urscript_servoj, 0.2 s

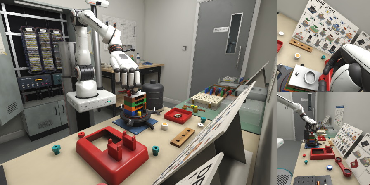R joints -1 -5 119 -20 32 9, 601 13 168, 2 0 -100, 99 -13 2, 8, tips 25 46 154, 25 87 157, 9 62 96, -14 59 85, -31 57 77. Torso joints 465. Base. Camera 1123 -361 361, -74 61 -29, 63 77 1
servoj([-0.0221, -0.0831, 2.0827, -0.3440, 0.5623, 0.1554])
rq_move(241)
set_thumb([0.025, 0.046, 0.154])
set_index([0.025, 0.087, 0.157])
set_middle([0.009, 0.062, 0.096])
set_ring([-0.014, 0.059, 0.085])
set_little([-0.031, 0.057, 0.077])
set_torso([0.465])
set_base([0.000, 0.000, 0.0000])

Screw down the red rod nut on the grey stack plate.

servoj([-0.0882, -0.0773, 2.0801, -0.6421, 0.6507, 0.5551])
rq_move(255)
set_thumb([0.026, 0.056, 0.150])
set_index([0.028, 0.073, 0.151])
set_middle([0.009, 0.062, 0.095])
set_ring([-0.014, 0.059, 0.084])
set_little([-0.030, 0.058, 0.077])
set_base([0.000, 0.000, 0.0001])
